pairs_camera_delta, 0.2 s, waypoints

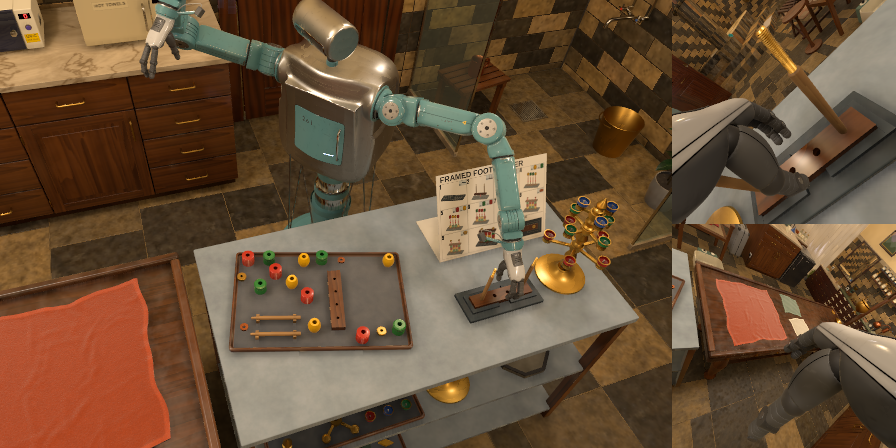R -508 -470 1659, -7 66 75, -50 62 -60, 96, tips 15 -12 123, 21 106 124, 4 106 125. L 529 196 1758, -7 66 75, -33 -73 60, 54, tips 15 -12 124, 24 -81 125, 6 -82 125. Base. Camera 2281, 7 -66 -75

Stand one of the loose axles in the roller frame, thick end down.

R: position x=+0 y=+0 z=+0 | L: position x=+4 y=-39 z=-44 rotation rx=+0.1 ry=+0.0 rz=+0.1 grip=+1 thumb thumb_x=+0 thumb_y=+0 thumb_z=+0 index index_x=+0 index_y=-1 index_z=+0 middle middle_x=+0 middle_y=+0 middle_z=+0 | base forward=+0 left=+0 turn_left=+0.0
